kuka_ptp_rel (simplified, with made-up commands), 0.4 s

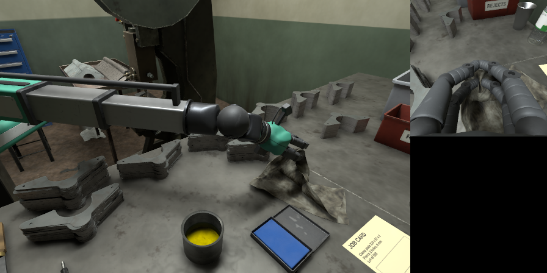R joints 6 185 185 46 -46 34, 1077 25 862, 74 45 -51, 52 -86 0, 0, tips 18 -3 147, 18 6 148, -18 10 148, -18 -6 148. Torso joints 656. Camera 899 -538 1220, -12 85 -52, 99 14 -1

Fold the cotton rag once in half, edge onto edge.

PTP_REL {A1 -0.97, A2 6.9, A3 6.9, A4 -2.14, A5 0.04, A6 1.85}
GRIP(0.5)
